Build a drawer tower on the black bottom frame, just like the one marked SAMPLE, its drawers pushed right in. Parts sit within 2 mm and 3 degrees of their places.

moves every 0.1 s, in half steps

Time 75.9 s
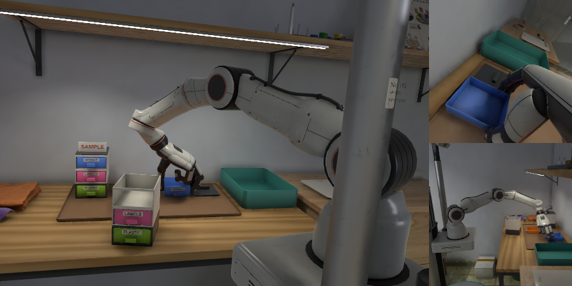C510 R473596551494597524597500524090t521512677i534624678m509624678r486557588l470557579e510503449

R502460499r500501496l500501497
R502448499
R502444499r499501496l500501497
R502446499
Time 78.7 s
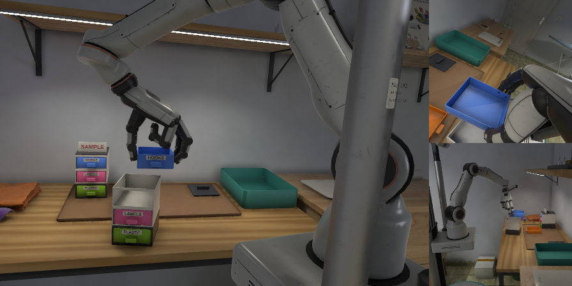C510 R464548464496598520598500519090t521512677i534623678m509623678r486560579l469560572e525453403

R490478397494504500500
R492476397493504498500
R492476397493504498500
R493480401494506500500
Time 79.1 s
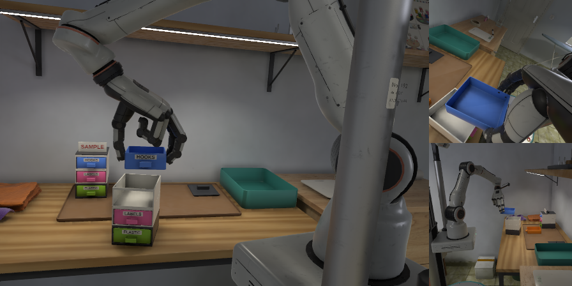C510 R462543441497598517599500516090t522512677i534623678m509623678r485561579l469560572e526451396

R493486403494506500500
R494506415494504500500
R493530432494504500500
R489560451
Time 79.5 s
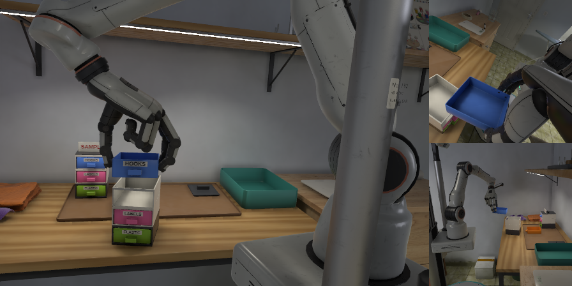C510 R460545423498599515599500513090t522512677i534623678m509623678r485561579l469560572e526451391

R489580466
R491586480
R493576487
R497558495
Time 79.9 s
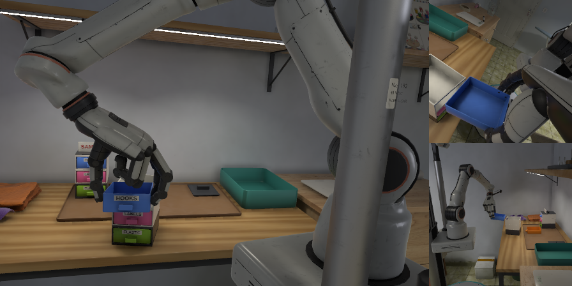C510 R457562418499599514599499512090t522512677i534623678m509623678r485561579l469560572e518455390

R498540501
R499518502
hold
hold
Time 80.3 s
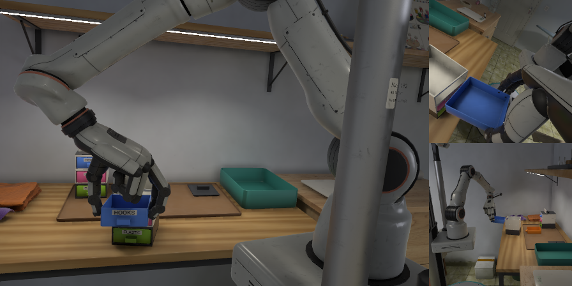C510 R457568418499599514599500513090t522512677i534623678m509623678r485561579l469560572e515457391

hold
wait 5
Rr500498503
hold
Rr500498503
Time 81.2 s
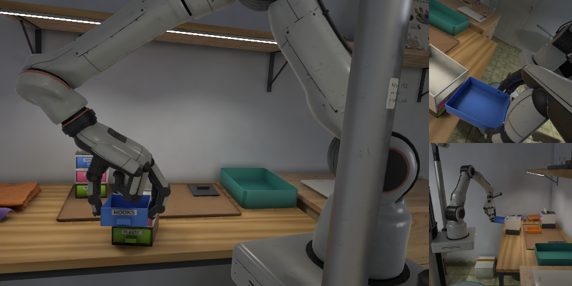C510 R457568418498599513599500513090t522512677i534623678m509623678r486560581l469560573e516457391

Rr500497502
Rr500497502
Rr500497502
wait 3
R501498510498500501500
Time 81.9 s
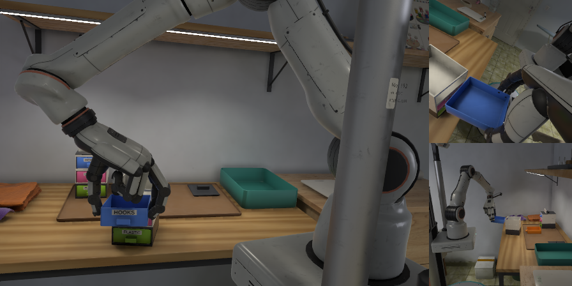C510 R457568418498599513599500513090t522512677i534623678m509623678r486555584l469560573e516457391

R500498516498498501500
R502496516
R505494511
R504494509
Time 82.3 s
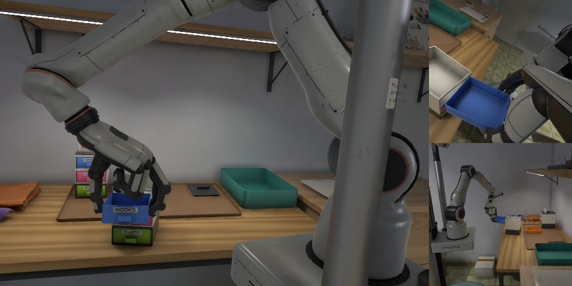C510 R457567421498599512599500514090t522512677i534623678m509623678r486555584l469560573e516456392

R504494509
R504500509504500501500
R504506509509500502500
R503506510509502502500
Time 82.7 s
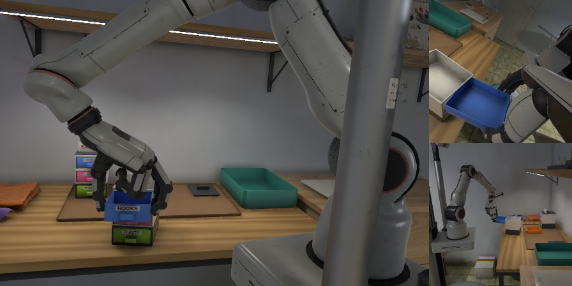C510 R457568423498599515599500513090t522512677i534623678m509623678r486555584l469560573e516456392

R497504513506506500500
R489510520511512501500
R483516523515518500500
R489510515511512501500
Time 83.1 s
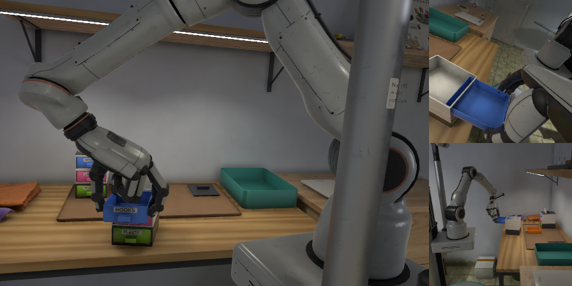C510 R455570427499597523600500505090t522512677i534623678m509623678r486555584l469560573e512460393

R498502507
hold
hold
R503498510
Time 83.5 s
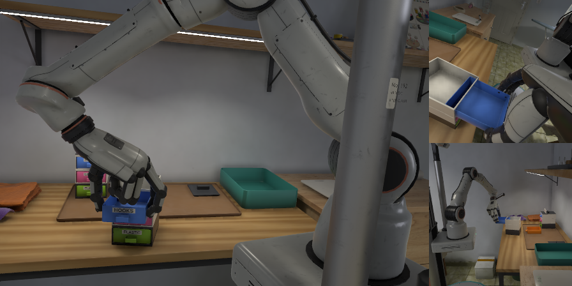C510 R454570428499597525600500503090t522512677i534623678m509623678r486555584l469560573e511460394

R501496520498500501500
R500496533
R500498541
R501500545
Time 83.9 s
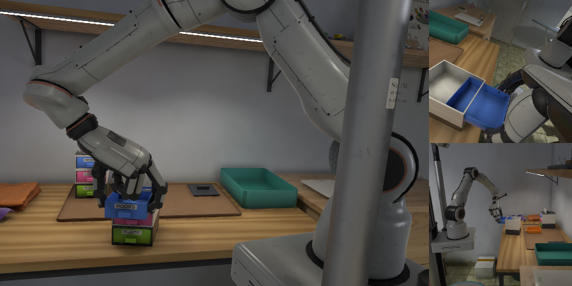C510 R454570435499597524600500503090t522512677i534623678m509623678r486555584l469560573e511461396

R501498545
R501498535
R502498522
R503498512
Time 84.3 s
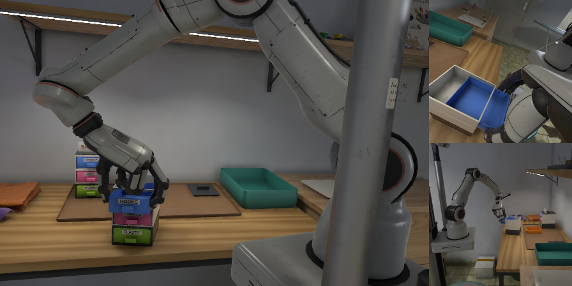C510 R454570443499597524600500503090t522512677i534623678m509623678r486555584l469560573e510462399

hold
hold
hold
Rt501516499i499491500m500492499r500499501
Rt499500500i500499500m500499500r500500501
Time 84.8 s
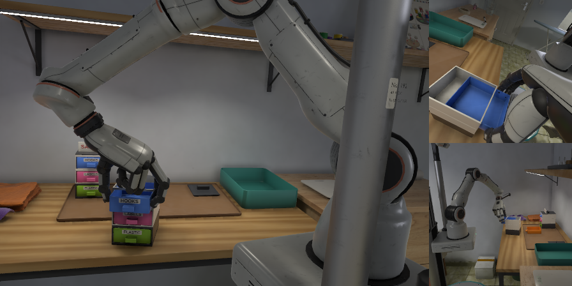C510 R454570443499597524600500503091t522511677i534623678m509623678r486555584l469560573e510462400

Rt500499500i500501500m500501500r500501500
Rt500499500i500502500m500502500r500501499
Rt500499500i500503500m500503500
Rt500498500i500503500m500503500
Rt500491500i500507500m500507500r500500503l501497503
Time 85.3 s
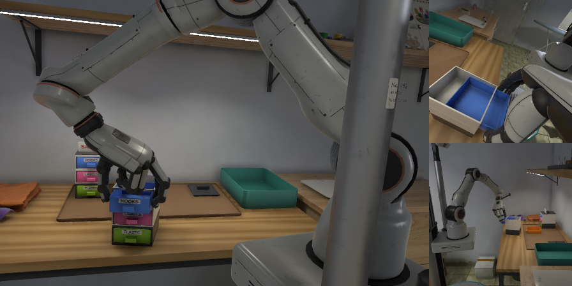C510 R454570443499597524600500503098t522508677i534627678m509627678r486556584l469560573e510462400

Rt500493500i500505500m500505500r500501505l500498504
Rr500500504l501497508
Rr500500503l500499505
R502500491r500500503
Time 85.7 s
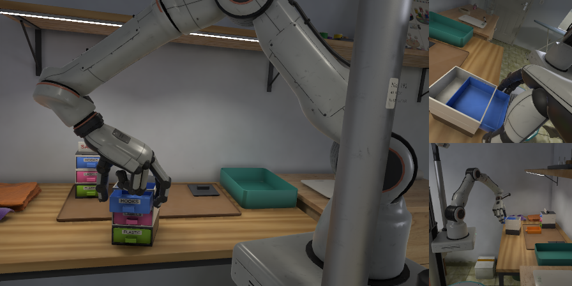C510 R454570443499597524600501503108t522501677i534631678m509631678r486556589l469556580e510462400

R504500474r500500503l500500502
R510500458t500501500l501500502
R518500450r500501502l501500502
R532504455l500500503
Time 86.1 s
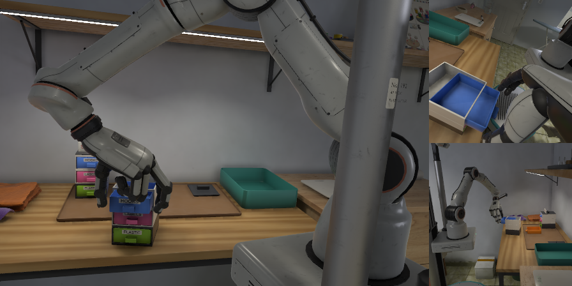C510 R456571434499597524600501503108t522502677i534631678m509631678r486556592l470556582e512460396

R546508463r500501502l500500502
R553508480
R554506492l501499501
R543504507
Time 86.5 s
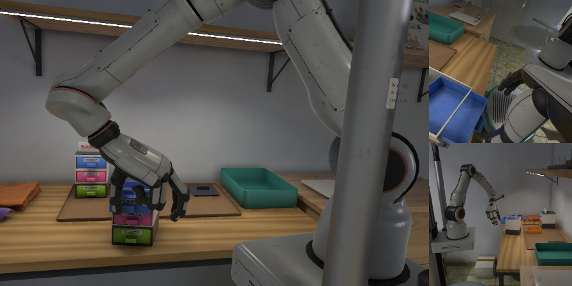C510 R467573431498597525600501503108t522502677i534631678m509631678r486557594l470556584e518455394

R530502521
R517500533
R509500543
R503498545
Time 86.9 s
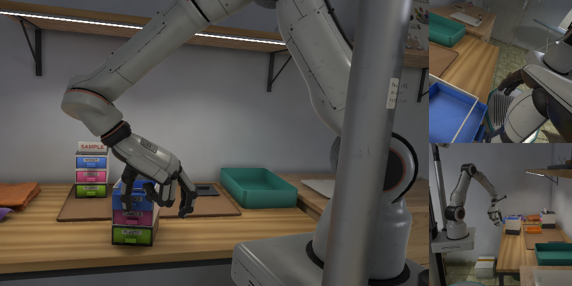C510 R470573438499597524600501503108t522502677i534631678m509631678r486557594l470555585e520454396

R500498539
R499498529
R501498520
R503498512
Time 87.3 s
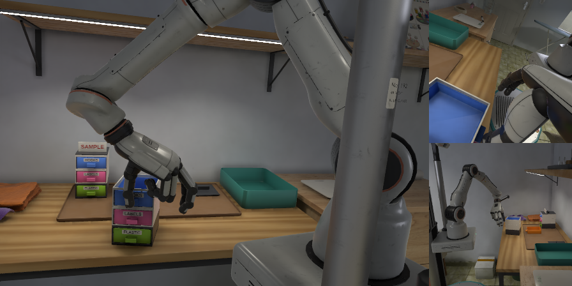C510 R470573444499597524600500503108t521502677i534631678m509631678r486557594l470555585e519455399

hold
hold
hold
R510488499500494500500t500506500i500494500m500494500
R520476499498488499500t500511500i500489500m500489500
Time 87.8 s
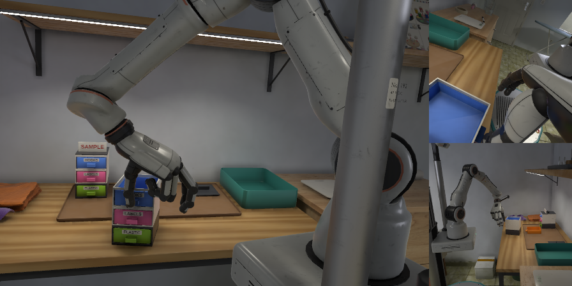C510 R470573444499597524600500504108t521502677i534631678m509631678r486557594l470555585e520454399

R533462502496480499500t500512500i500488500m500488500
R543452507494472500500t500511500i500488500m500488500
R550446518493468498500t500510500i500488500m500488500
R551448528493466496500t500510500i500488500m500488500
